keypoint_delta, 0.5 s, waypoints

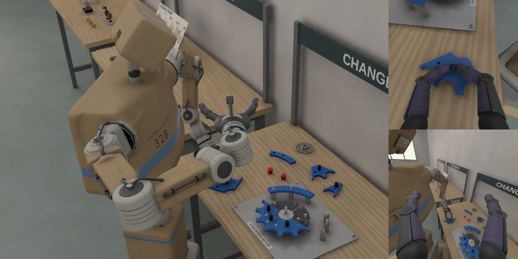R 42 727 1225, -3 7 100, 100 -2 3, 126, tips 0 -74 146, 0 74 147. L 29 1336 1644, 42 68 -60, -81 -1 -58, 9, tips 0 13 145, 0 -13 146. Base. Camera 1365, -4 55 84, 100 7 0

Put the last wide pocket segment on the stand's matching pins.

R500500500 L514473491504501503490501492t500490496i500515494 B500500500
